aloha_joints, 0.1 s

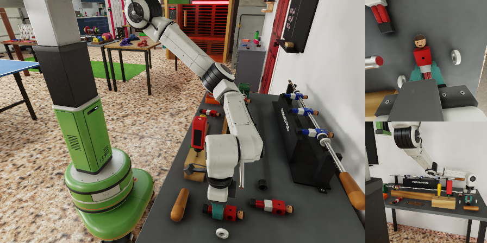R joints 5 55 86 69 -52 -81 -76, 697 -383 837, 7 0 -100, 0 -100 0, 26. Torso joints 544. Base. Camera 693 -782 1366, -23 83 -50, 96 26 0
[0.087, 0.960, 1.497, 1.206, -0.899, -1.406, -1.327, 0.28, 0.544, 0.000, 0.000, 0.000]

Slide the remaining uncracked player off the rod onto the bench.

[0.088, 0.959, 1.497, 1.203, -0.897, -1.403, -1.326, 0.44, 0.544, 0.000, 0.000, 0.000]
